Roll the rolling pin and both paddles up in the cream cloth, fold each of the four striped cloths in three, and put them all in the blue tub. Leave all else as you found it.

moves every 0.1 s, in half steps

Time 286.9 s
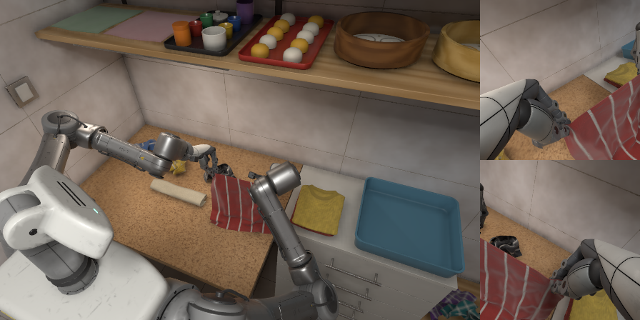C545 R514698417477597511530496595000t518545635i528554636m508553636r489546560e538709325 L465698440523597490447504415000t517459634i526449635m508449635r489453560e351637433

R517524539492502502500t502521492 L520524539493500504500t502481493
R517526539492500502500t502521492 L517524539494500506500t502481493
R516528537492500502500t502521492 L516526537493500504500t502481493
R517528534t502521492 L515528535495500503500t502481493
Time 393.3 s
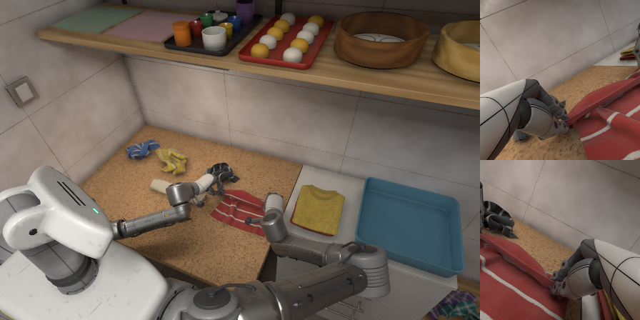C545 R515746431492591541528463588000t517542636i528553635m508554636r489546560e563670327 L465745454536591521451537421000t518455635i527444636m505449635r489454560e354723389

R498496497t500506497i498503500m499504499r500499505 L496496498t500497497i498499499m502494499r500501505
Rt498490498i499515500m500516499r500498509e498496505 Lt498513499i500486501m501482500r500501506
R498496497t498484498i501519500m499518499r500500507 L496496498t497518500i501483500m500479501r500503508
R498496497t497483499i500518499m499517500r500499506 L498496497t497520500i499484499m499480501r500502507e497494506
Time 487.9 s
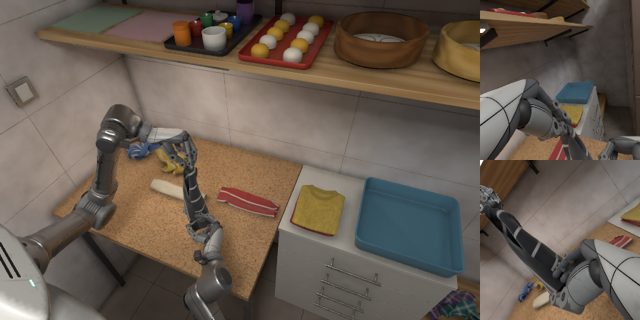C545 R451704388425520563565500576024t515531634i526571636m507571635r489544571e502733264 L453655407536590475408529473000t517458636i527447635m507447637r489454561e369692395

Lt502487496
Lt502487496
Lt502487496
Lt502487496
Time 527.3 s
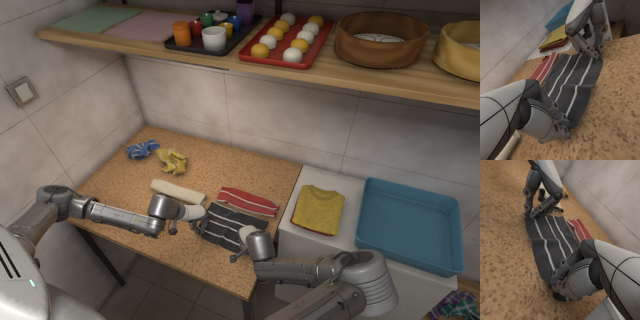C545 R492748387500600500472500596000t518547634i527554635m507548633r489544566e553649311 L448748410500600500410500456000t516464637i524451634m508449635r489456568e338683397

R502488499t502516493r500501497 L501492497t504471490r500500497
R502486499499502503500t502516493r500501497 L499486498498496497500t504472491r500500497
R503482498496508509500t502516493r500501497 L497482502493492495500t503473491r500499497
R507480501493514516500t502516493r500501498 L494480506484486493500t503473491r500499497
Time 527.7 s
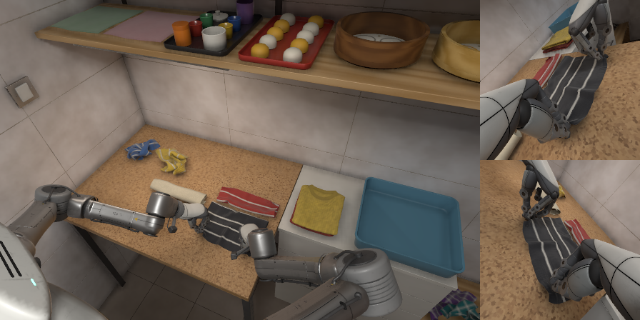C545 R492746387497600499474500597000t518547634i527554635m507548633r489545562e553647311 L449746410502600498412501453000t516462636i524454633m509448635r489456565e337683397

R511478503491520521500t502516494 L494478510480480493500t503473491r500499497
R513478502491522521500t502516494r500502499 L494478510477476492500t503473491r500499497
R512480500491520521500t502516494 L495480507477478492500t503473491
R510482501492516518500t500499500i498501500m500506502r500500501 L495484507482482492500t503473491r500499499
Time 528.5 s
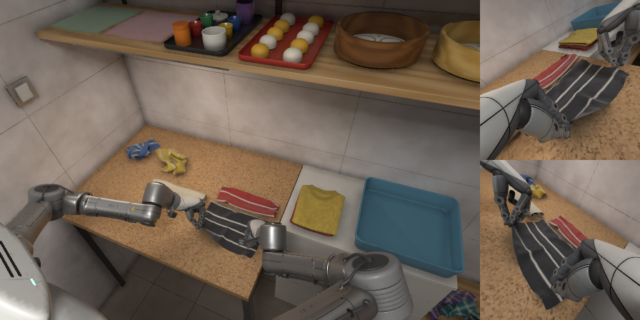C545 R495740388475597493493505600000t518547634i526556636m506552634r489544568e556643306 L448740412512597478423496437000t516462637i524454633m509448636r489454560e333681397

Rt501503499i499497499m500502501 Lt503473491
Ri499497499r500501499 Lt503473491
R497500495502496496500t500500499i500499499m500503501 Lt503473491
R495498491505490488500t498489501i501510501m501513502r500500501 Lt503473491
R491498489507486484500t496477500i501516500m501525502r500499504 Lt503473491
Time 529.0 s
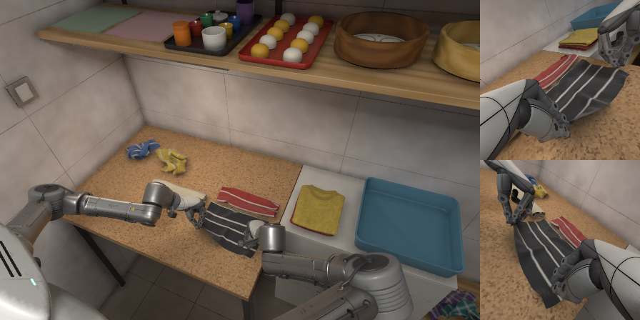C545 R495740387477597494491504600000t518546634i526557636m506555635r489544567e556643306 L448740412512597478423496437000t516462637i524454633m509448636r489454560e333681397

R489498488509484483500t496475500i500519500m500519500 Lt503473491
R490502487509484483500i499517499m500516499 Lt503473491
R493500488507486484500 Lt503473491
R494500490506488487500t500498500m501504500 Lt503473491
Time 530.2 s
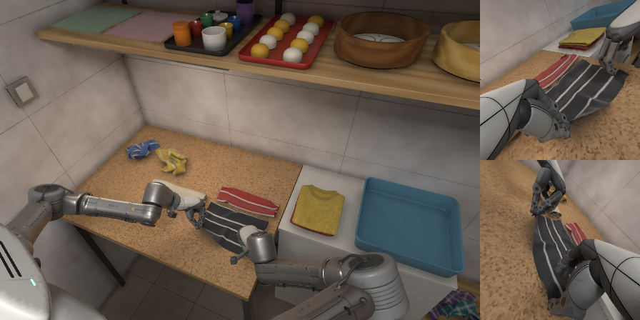C545 R492743384499600502471498596046t514520634i526581635m507581635r489543571e555646308 L448740412512597478423496437000t516462637i524454633m509448636r489454560e333681397

R502530499 Lt503473490
R501526497 Lt503473490
R499512498 Lt503473491
Lt503473491
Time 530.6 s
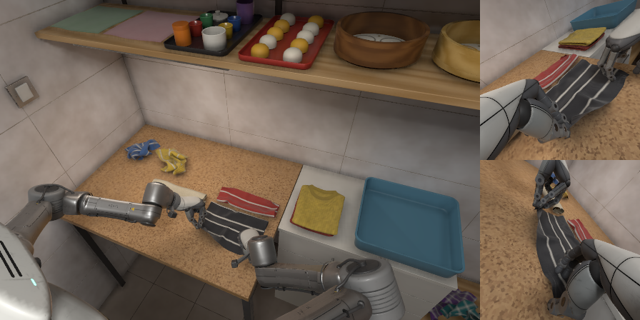C545 R493748384499600502471498596046t514520634i526581635m507581635r489543571e555651307 L448740412512597478423496437000t516462636i524454633m509448636r489454560e333681397

Lt503473491
Lt503473491
Lt503473491
Lt503473491
R499500498 Lt503473491
Lt503473491
R499502498 Lt503473491
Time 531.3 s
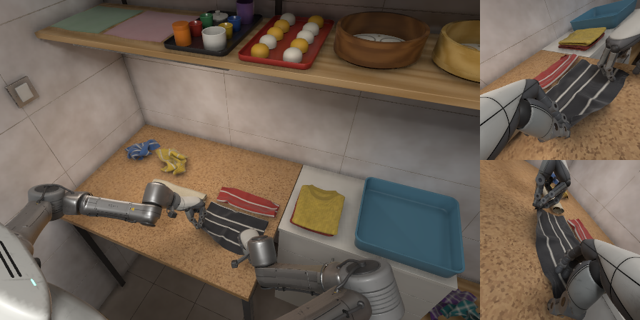C545 R493748384499600502472498596046t514520634i526581635m507581635r489543571e555651307 L448740412512597478423496437000t516462637i524454633m509447636r489454560e333681397

R499502498 Lt503473491
Lt503473491
R499502498 Lt503473491
Rt500501500 Lt503473490
Rm499500500 Lt503473490
Lt503473490
Lt503473490
Lt503473490
R497504499t501503500i500497500m500497500 Lt503473490
R497502502t501505500i500495500m500495500 Lt503473490
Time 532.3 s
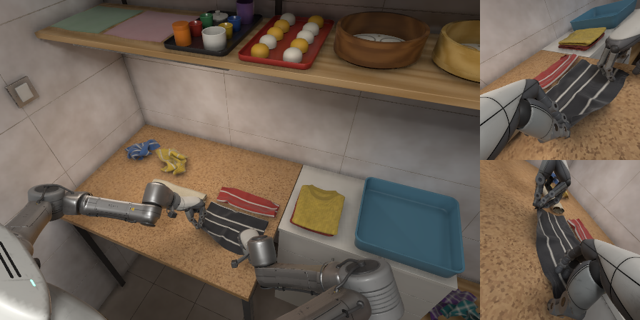C545 R493749384500600502471498596046t513519634i526581635m506581635r489543571e554651308 L448740412512597478423496437000t516462636i524453633m509448636r489454560e333681397

R498502504t501505500i500495500 Lt503473491
R497502506i500495500m500495500 Lt503473491
R497504506i500495500m500495500 Lt503473490
R497502506t501506500i500495500m500495500 Lt503473490
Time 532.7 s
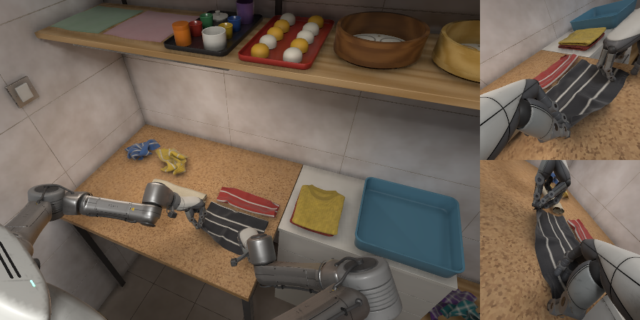C545 R492748385500600501471499596040t513518634i526574635m506574635r489543571e554651309 L448740412512597478423496437000t516462636i524453633m509447636r489454560e333681397

R498502505i500495500m500495500 Lt503473490
R498502505t501506500i500495500m500495500 Lt503473490
R497504506t501507500i500495500m500495500 Lt503473491
R497504506t501508500i500495500m500495500 Lt503473491
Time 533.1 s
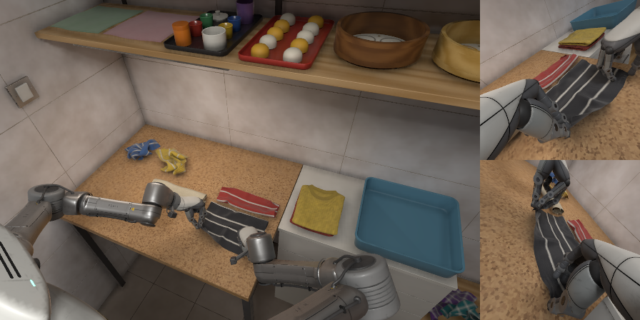C545 R492748386500600501471499596033t513520635i526569636m506569636r489543571e553651310 L448740412512597478423496437000t516462636i524453633m509448636r489454560e333681397

R497504506i500495500m500495500 Lt503473490
R498504508t502511499i500495500m501495500 Lt503473490
R498504508t502512499i500494500m501495500 Lt503473490
R498504508t502513499i500494500m500495500 Lt503473490
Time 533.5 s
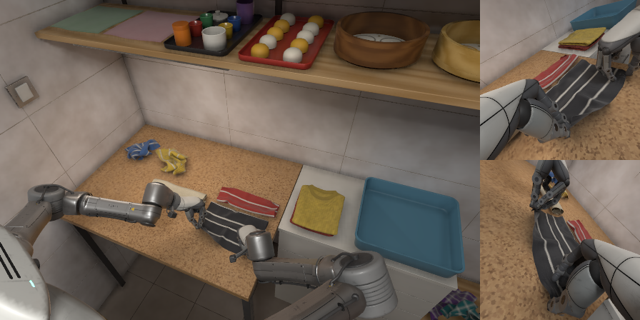C545 R491748388500600501471499596026t513520635i526562636m507562636r489543571e552650312 L448740412512597479423496437000t516462636i524453633m509448636r489454560e333681397

Ri500494500m500494500 Lt503473491
R498502504t502512499i500494500m500494500 Lt503473491
R498502501t502512499i500494499m500494500 Lt503473490
Rt502510499i500494498m500494499 Lt503473490
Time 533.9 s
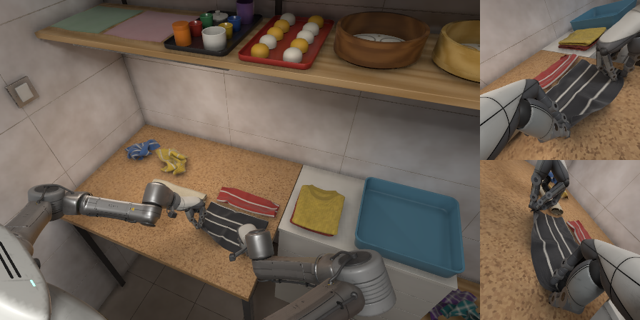C545 R491748389500600501471499596010t515529635i526554636m507555636r489543571e552650312 L448741412512597478423496437000t516462636i524453633m509447636r489454560e333681397

Rt502509500 Lt503473490
Rt501506500i500499500 Lt503473490
Rt501507500 L499498498t503473491
Rt501508499 Lt503473491
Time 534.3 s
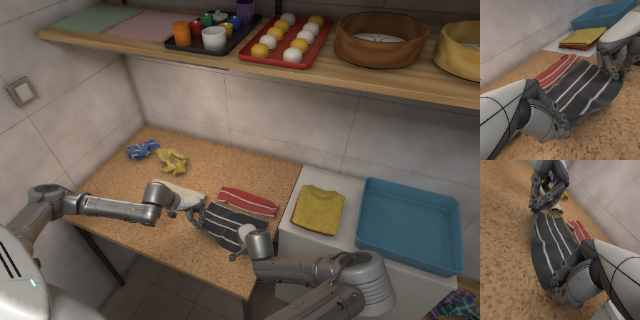C545 R491748389500600502471498596000t516536635i526552635m507551635r489543571e552651312 L448740412512597479423496437000t516462636i524453633m509447636r489454560e333681397

Rt501509499 Lt503473490
Rt502510499 Lt503473490
R499500498 Lt503473490
R499502498t502510499 Lt503473490
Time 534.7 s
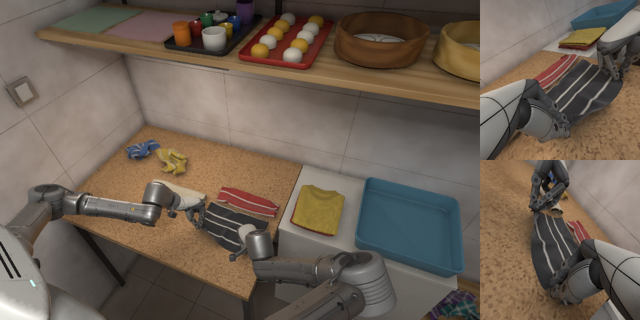C545 R491748389500600502471498596000t516539636i526552635m507552635r489543571e552651312 L448740412512597478423496437000t516462636i524453633m509447636r489454560e333681397

Rt502510499 Lt503473491
R500500500t502513496i498496498m499496498r500500499 Lt503473491
R500498500t503520493i497493497m499493496r500500497 Lt503473490
R500492500t503523491i496490496m499491495 Lt503473490
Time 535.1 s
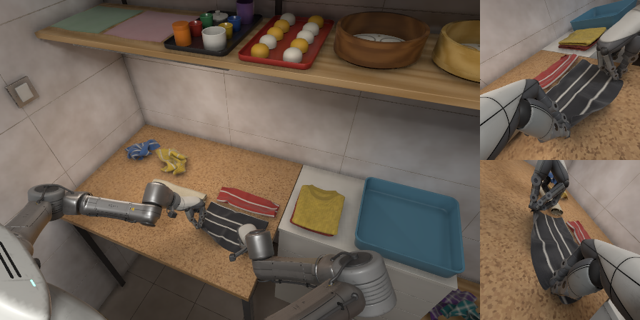C545 R491748389499600502471498596000t517544636i526552635m507551635r489543571e552651312 L448740412512597478423496437000t516462636i524453633m509447636r489454560e333681397

R501488497t502519492r500500497 Lt503473490
R501486497499504503500t502518493r500500497 Lt503473490
R503484498496508509500t502519493r500500497 Lt503473491
R509480500493514516500t502519493r500500497 Lt503473491
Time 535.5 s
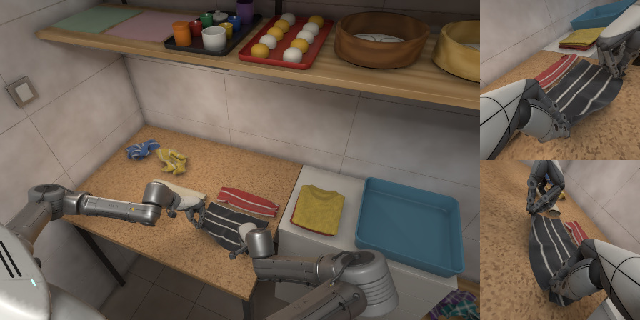C545 R491746389497600501474499597000t518546635i526553635m508548633r489543566e553649311 L448740412512597478423496437000t516462636i524453633m509447636r489454560e333681397

R513478499490518519500t502519493i497490496m498495498r500501497 Lt503473490
R514478501490522522500t502519493r500501497 Lt503473490
R514480501490522522500t502519492r500501497 Lt503473490
R512482500492518518500t500500499i499500500m501507502r500501498 Lt503473490
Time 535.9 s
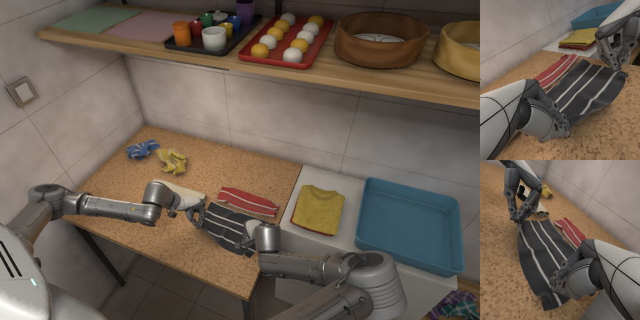C545 R494742389481598495488503599000t518546635i526553635m506548634r489545562e555645308 L448740412512597478423496437000t516462636i524453633m509447636r489454560e333681397

R506486499495512512500i499502500r500500503 Lt503473491
Rr500499506 Lt503473491
R499498498t500505499i499499499m500503501r500499506 Lt503473490
Rt500504500r500500504 Lt503473490
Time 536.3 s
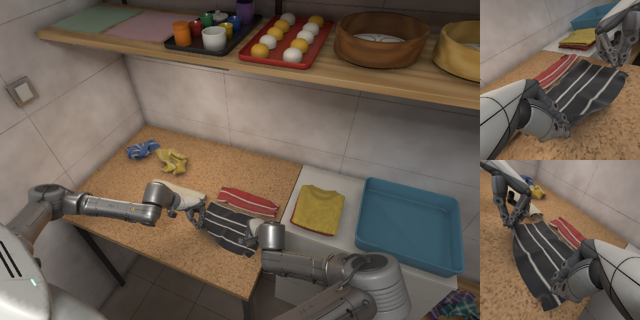C545 R494740389476597494493505600000t517544635i525553635m507553635r489544567e555644307 L448740412512597478423496437000t516462636i524453633m509447636r489454560e333681397

Rt501504499i501501500r500500502 Lt503473490
Rt500502499i501502500m500501500r500500502 Lt503473491
Lt503473491
R499498498r500500502 Lt503473490
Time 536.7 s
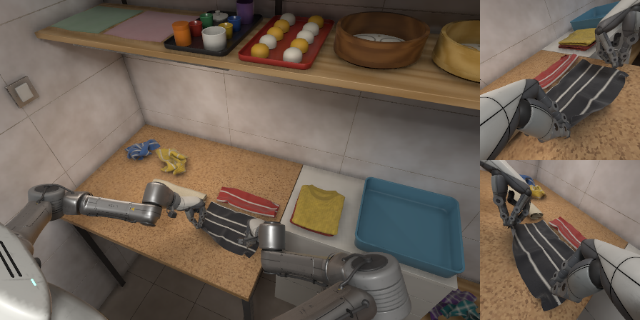C545 R494740389476597494493505600000t517543635i526553635m507554635r489544570e555644307 L448740412512597478423496437000t516462636i524453633m509447636r489454560e333681397

Rt501504499 Lt503473490
Lt503473490
Rr500500499 Lt503473491
Rt501503499 Lt503473491
Ri501503500 Lt503473490
Lt503473490
Lt503473490
Lt503473491
Lt503473491
Lt503473490
Lt503473490
Lt503473490
Ri501503500 Lt503473491
Ri501503500 Lt503473491
Rt500502498i501503500 Lt503473490
Ri501503500 Lt503473490
Rt501503498i501503500m500499500 Lt503473490
R498498497499502498500t501504499i501503500r500500499 Lt503473491
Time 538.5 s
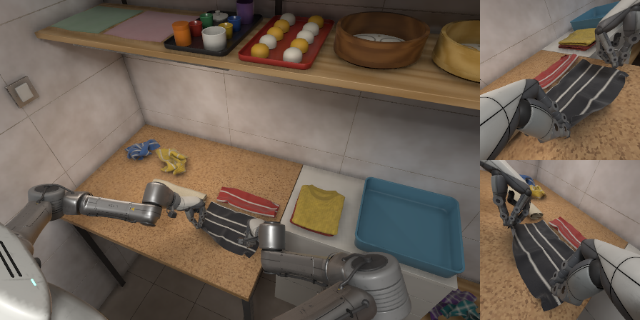C545 R494740389476597494493505600000t517543634i526553635m507554635r489544570e555644307 L448740412512597478423496437000t516462636i524453633m509447636r489454560e333681397

R493498495501512493500t500497500i502509502m500506501r500499500 Lt503473491
R486498492503520485500t498485500i502520501m501518501r500500501 Lt503473490
R484500488504524482500t497479500i502524501m500521500r500500502 Lt503473490
R485500490502524483500i501519499m500517500e486516524 Lt503473490
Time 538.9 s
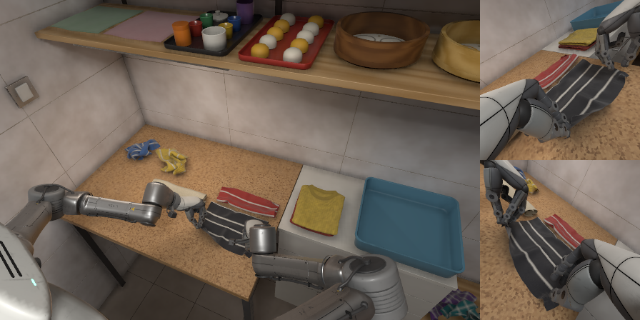C545 R493740388482598497503504600013t516535634i527564637m507565636r489544570e555648307 L448740412512597478423496437000t516461636i524453633m509447636r489454560e333681397

R488500491502522483500i499511499 Lt503473491
R489500493503518485500t500498500i498504499m500504500 Lt503473491
R489500493502516487500 Lt503473490
R490502494500514488500i499500500 Lt503473490
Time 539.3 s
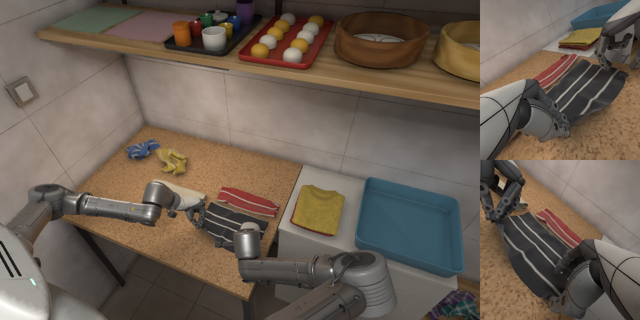C545 R491740387494600500520501598040t514523634i526579636m507578635r489544571e552650312 L448741412512597478423496437000t516462636i524453633m509447636r489454560e333681397

R493502495501512490500i500499500 Lt503473490
R495502496501510493500 Lt503473491
R495502496500506496500t500501500i500499500 Lt503473491
R496506498500504496500 Lt503473490
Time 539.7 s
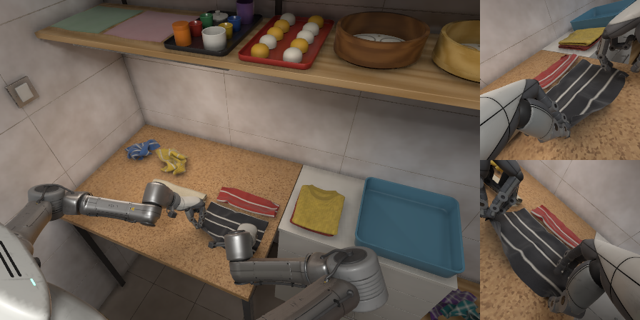C545 R490741386499600501527499596039t514523634i526578636m507578635r489544571e550652315 L448740412512597478423496437000t516462636i524453633m509447636r489454560e333681397

R498512497 Lt503473490
R499520498 Lt503473490
R501528497e495518503 Lt503473491
R501532497e493522504 Lt503473491
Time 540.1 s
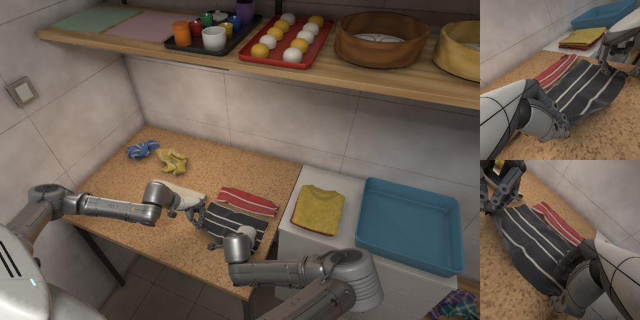C545 R490744386500600501528499596038t514524634i526578636m507578635r489544571e549656316 L448740412512597478423496437000t516462636i524453633m509447636r489454560e333681397

R499520498e497514502 Lt503473491
Re498508501 Lt503473490
Lt503473490
Lt503473490
Lt503473491
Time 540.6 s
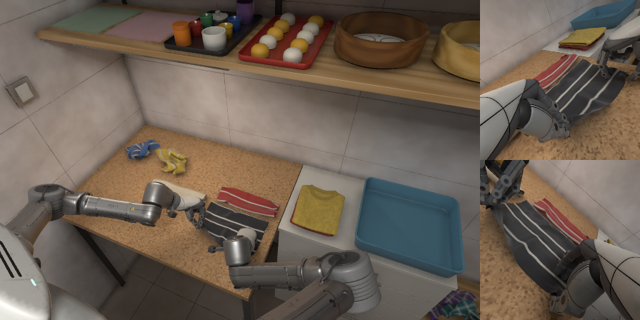C545 R490748386500600501527499596038t514524634i526578636m507578635r489544571e549658316 L448740412512597478423496437000t516462636i524453633m509447636r489454560e333681397

R499500498 Lt503473491
R499502498 Lt503473491
R499502498 Lt503473490
R501502497 Lt503473490
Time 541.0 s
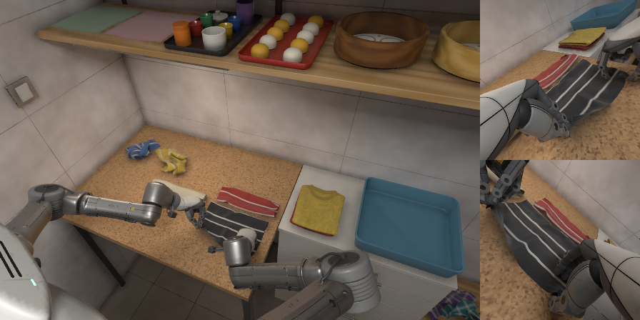C545 R490748386500600501527499596038t514524634i526578636m507578635r489544571e549658316 L448740412512597478423496437000t516461636i524453633m509447636r489454560e333681397

R501502497 Lt503473490
Lt503473491
Lt503473491
Lt503473491
Ri499499499 Lt503473490
Lt503473490
Rt500501500i500497500m500498500 Lt503473491
R500502500t501504500i500497500m500495500 Lt503473491
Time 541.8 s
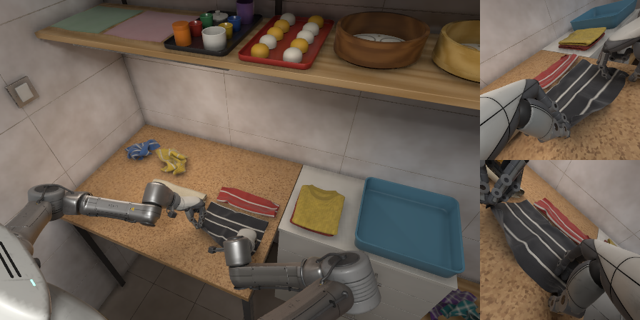C545 R490749386500600501527499596037t514524634i525577635m507578635r489544571e549658316 L448740412512597478423496437000t516461636i524453633m509447636r489454560e333681397

R502502503i500497500 Lt503473491
R502502503t501505500i500496500m500495500 Lt503473490
R503502505i500496500m500495500 Lt503473491
R503502505t501506500i500496500m500495500 Lt503473491
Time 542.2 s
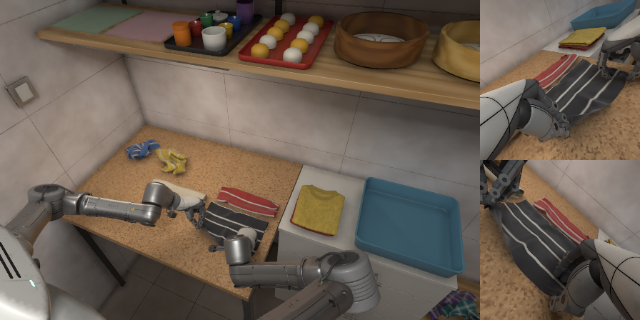C545 R490748387500600501527499596032t514524635i525571635m507571635r489544571e548658316 L448740412512597478423496437000t516461637i524453633m509447636r489454560e333681397

R501502506t501507500i500496500m500495500 Lt503473491
R501502506i500496500m500495500 Lt503473491
R503504505t502509499i500496500m500495500 Lt503473491
R503504505t502510499i500496500m500495500 Lt503473491
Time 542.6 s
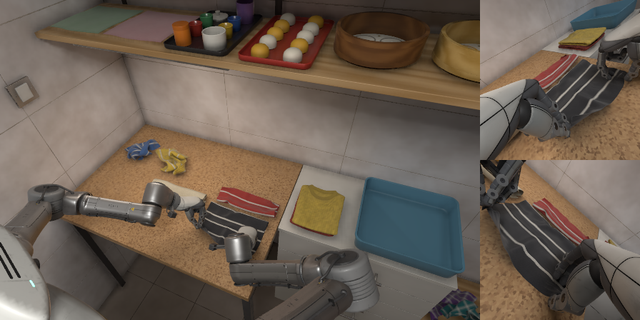C545 R491748388500600500527500596026t514524635i525567635m507566635r489544571e548658317 L448740412512597478423496437000t516461637i524453633m509447636r489454560e333681397

R503504505t502510499i500496500m500495500 Lt503473491
R503502505t502509499i500496500m500495500 Lt503473490
R503502505t502510499i500496500m500495500 Lt503473490
R503504505t501508499i500496500m500495500 Lt503473490
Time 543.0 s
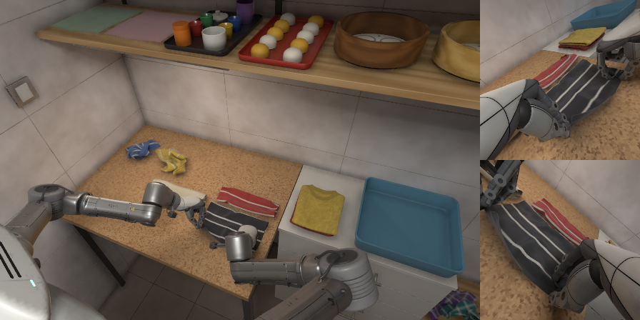C545 R491748390500600500527500596013t515531635i525562635m507559636r489544571e548658317 L448741412512597478423496437000t516461636i524453633m509447636r489454560e333681397

R503504505t501508499i500496500m500495500 Lt503473491
Rt501508499i500495500m500495500 Lt503473491
Rt501508500i500495500m500494500 Lt503473490
Rt501508500i500495500 Lt503473490
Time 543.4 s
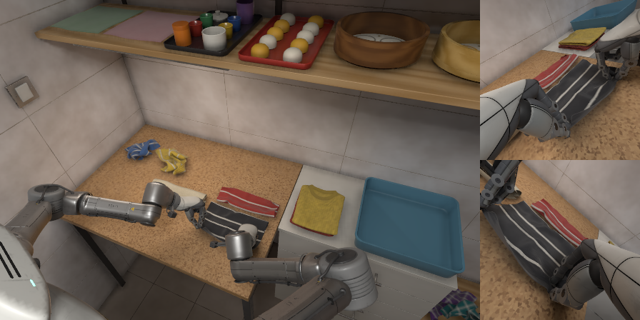C545 R491748391500600501527499596003t516535635i526556636m507553636r489544571e548658317 L448740412512597478423496437000t516461637i524453633m509447636r489454560e333681397

Rt501507500i500495500 Lt503473490
Rt502510499i500495499m500499499 Lt503473491
Rt501507499i500499500m500497499 Lt503473491
Rt502514496i499497499m499494497r500500499 Lt503473491
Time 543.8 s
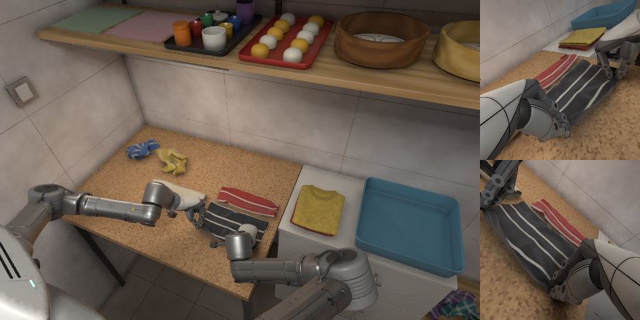C545 R491748390500600501527499596000t516537636i526552635m507554637r489544571e548658317 L448740412512597479423496437000t516461637i524453633m509447636r489454560e333681397

Rt502520493i498494497m499491495r500500497 Lt503473490
Rt503523492i497492497m498489494 Lt503473490
Rt503522492r500500497 Lt503473490
Rt502522492r500500497 Lt503473491
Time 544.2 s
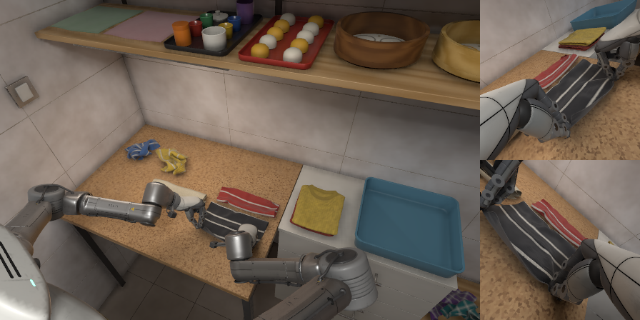C545 R491748391500600501527499596000t517542635i524549634m506553636r489544568e548658317 L448740412512597478423496437000t516461636i524453633m509447636r489454560e333681397

Rt502520493r500500497 Lt503473491
Rt502520493r500500497 Lt503473491
Rt502520493r500501497 Lt503473490
R501500497t502520493r500501497 Lt503473490
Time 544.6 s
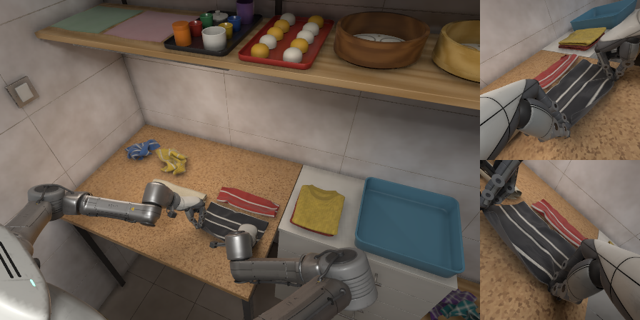C545 R491748391500600501527499596000t517542635i524550634m505553636r489544563e548658317 L448740412512597478423496437000t516461636i524453633m509447636r489454560e333681397

R502502496t502519493r500501497 Lt503473490
R502504496t502519493r500501498 Lt503473491
Rt502519493 Lt503473491
R502500496t502519493r500502499 Lt503473491
Rt502519493 Lt503473490
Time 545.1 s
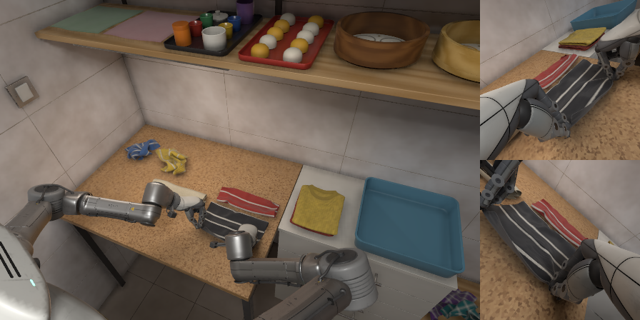C545 R491748390500600501527499596000t517542635i524550634m505553636r489546561e548658317 L448740412512597478423496437000t516461637i524453633m509447636r489454560e333681397

R501496497t502519493 Lt503473490
R501494497t502519493 Lt503473490
R501490497t502519493 Lt503473491
R501488497501500502500t502519493 Lt503473491
